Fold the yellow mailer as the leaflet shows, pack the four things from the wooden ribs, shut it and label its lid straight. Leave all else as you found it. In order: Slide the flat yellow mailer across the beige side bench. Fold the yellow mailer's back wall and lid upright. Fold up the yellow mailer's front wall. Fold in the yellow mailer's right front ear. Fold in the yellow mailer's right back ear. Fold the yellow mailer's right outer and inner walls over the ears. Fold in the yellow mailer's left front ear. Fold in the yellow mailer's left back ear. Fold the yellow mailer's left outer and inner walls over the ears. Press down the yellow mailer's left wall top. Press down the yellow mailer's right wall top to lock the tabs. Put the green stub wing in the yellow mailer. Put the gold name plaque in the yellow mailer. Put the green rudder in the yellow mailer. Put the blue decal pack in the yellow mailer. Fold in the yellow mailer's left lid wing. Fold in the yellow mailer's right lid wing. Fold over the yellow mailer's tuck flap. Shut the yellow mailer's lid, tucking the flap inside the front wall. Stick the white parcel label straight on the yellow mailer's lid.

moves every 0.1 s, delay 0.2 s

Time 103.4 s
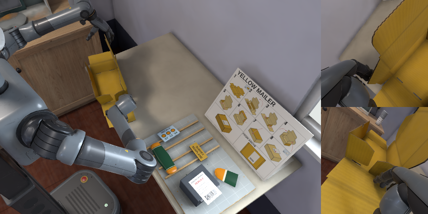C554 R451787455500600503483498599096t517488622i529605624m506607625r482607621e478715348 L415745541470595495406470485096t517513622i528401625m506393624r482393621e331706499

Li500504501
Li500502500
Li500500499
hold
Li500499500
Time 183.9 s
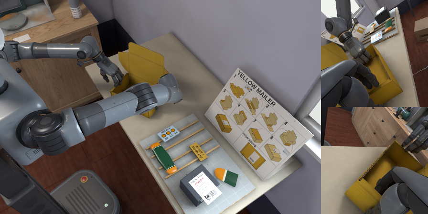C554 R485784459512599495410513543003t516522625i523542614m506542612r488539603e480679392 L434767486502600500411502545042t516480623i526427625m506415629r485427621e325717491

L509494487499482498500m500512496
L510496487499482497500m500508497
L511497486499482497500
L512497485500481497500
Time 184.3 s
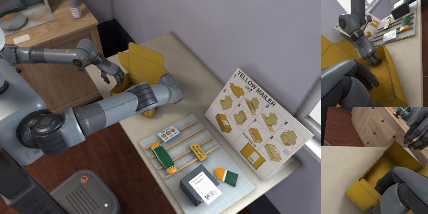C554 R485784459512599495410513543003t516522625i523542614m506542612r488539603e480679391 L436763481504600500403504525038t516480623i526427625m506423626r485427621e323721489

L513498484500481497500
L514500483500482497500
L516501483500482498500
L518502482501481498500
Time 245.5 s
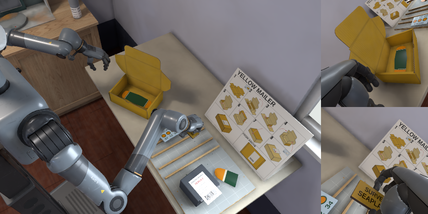C554 R527759408500600500581500559022t517520607i526572609m506545565r487542557e452736327 L419753498500600500401500484036t516480623i526427624m506427624r485427621e305695494

R463500539500493501500
R463499539500493500500
R463499539501493500500
R463501539501495500500
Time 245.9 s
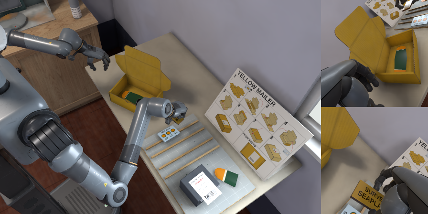C554 R509759427500600500573500568022t517520607i526572609m506545565r487542557e452739335 L419752498500600500401500484036t516480623i526427624m506427624r485427621e305695494

R463501539500497500500
R463502538500498501500
R462503538500500501500
R462504538500502500500
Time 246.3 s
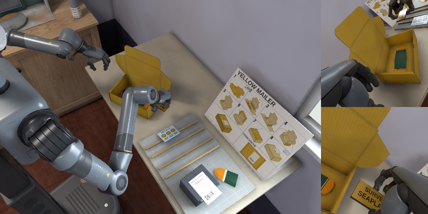C554 R493759445500600500568500574022t517520607i526572609m506545565r487542557e451741346 L419752498500600500401500484036t516480623i526427624m506427624r485427621e305695494

R462503538501503500500
R462504538501504500500e490500533
R465504535500504500500e491498532
R479502521
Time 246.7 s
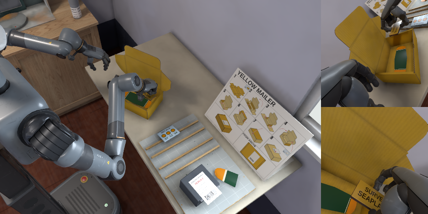C554 R479761459500600500569500573022t517520607i526572609m506545565r487542557e447743360 L419753498500600500401500484036t516480623i526427624m506427624r485427621e305695494

R493500507
hold
hold
hold
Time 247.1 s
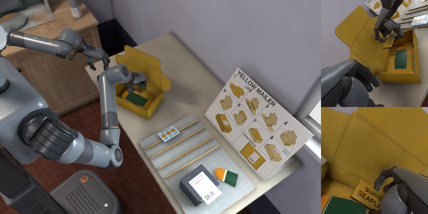C554 R467762472500600500572500570022t517520607i526572609m506545565r487542557e445742369 L419753498500600500401500484036t516480623i526427624m506427624r485427621e305695494

hold
R495518505e501499498
R492535509e505498497
R494540506e504500496
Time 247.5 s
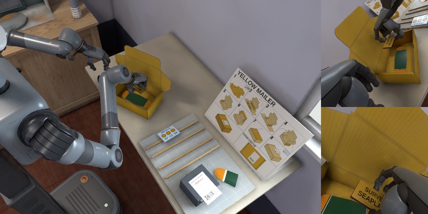C554 R468762471500600500572500570022t517520607i526572609m506545565r487542557e445742369 L419753498500600500401500484036t516480623i526427624m506427624r485427621e305695494

R498537502e499502495
R500533500e496503495
R500528499e496502496
R499523499e497502497
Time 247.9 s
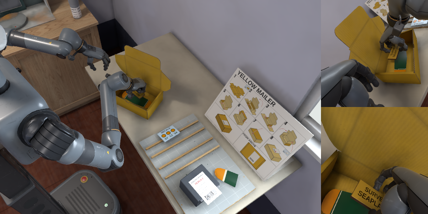C554 R465778474500600499572500570022t517520607i526572609m506545565r487542557e446742367 L419753498500600500401500484036t516480623i526427624m506427624r485427621e305695494

R500518500
R500510500
hold
hold
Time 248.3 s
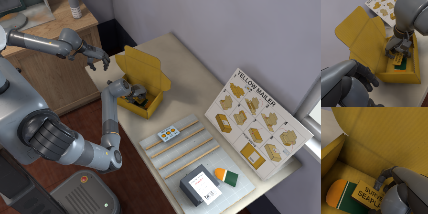C554 R465788474500600500572500570022t517520607i526572609m506545565r487542557e444743366 L419753498500600500401500484036t516480623i526427624m506427624r485427621e305695494

hold
Rt501502500i500498500
Rt501500500i500499500
Rt500499500i500501500
Rt500498500i500502500
Rt499497500i500502500
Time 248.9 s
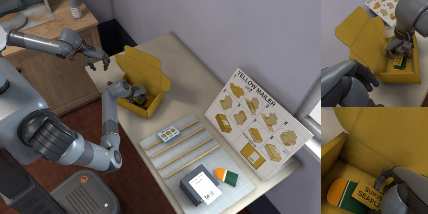C554 R465788474500600500572500570022t517520607i526572609m506545565r487542557e444743366 L419753498500600500401500484036t516480623i526427624m506427624r485427621e305695494

Rt500497500i500503500
Rt500493503i501507503m500499504r500499503
Rt501493503i501508503m500499507r500499505
Rt501494504i501508504m500499507r500499505
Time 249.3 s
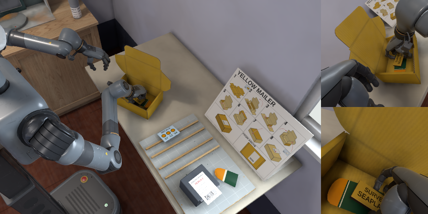C554 R465788474500600500572500570025t517517607i526574608m506545565r487542557e444743366 L419753498500600500401500484036t516480623i526427624m506427624r485427621e305695494

Rt501496502i501507503m500500506r500499505
Rt500500501i500502501r500499504
Rt500502499i500498499r500499503
R500488499i500496499m500500501r500500502
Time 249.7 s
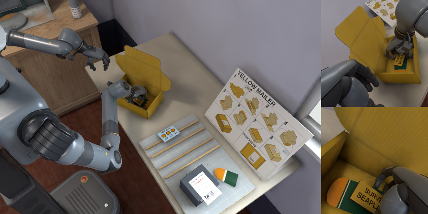C554 R465789474500600500572500570036t518511611i527582612m506544572r487541563e444743366 L419753498500600500401500484036t516480623i526427624m506427624r485427621e305695494

R499468499
R500456498
R503454495
R507460490
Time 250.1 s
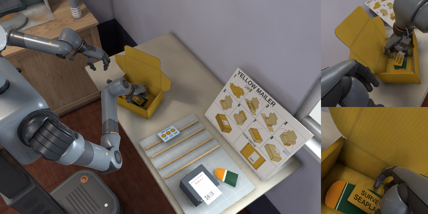C554 R465783474500600500572500570033t518513610i527580611m506544575r487540566e445743366 L419753498500600500401500484036t516480623i526427624m506427624r485427621e305695494

R513468483500498500500e512496491
R520477476500497500500e514496481
R527486470499496500500
R531491466499496500500
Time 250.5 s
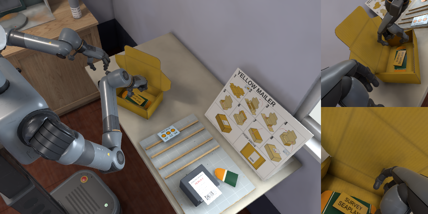C554 R468765469500600501571500571032t518513610i527579611m506544575r487540566e448742365 L419753498500600500401500484036t516480623i526427624m506427624r485427621e305695494

R532493464500496500500
R533493464500495500500
R533493464500495500500
R525495472500496500500
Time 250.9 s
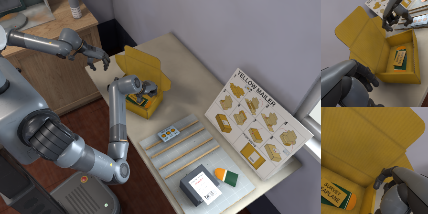C554 R481760455500600500567500575032t518513610i527579611m506544575r487540566e453740351 L419753498500600500401500484036t516480623i526427624m506427624r485427621e305695494

R512498487
hold
hold
hold
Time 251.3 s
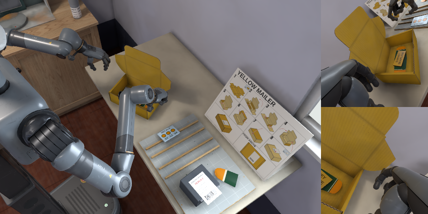C554 R491758443500600501562500578032t518513610i527579611m506544575r487540566e455738341 L419752497500600500401500484036t516480623i526427624m506427624r485427621e305695494

hold
R517501483500499500500t499497504i500503504
R533502468500498500500t499493510i500509511
R540502463500497500500t499493511i500505510
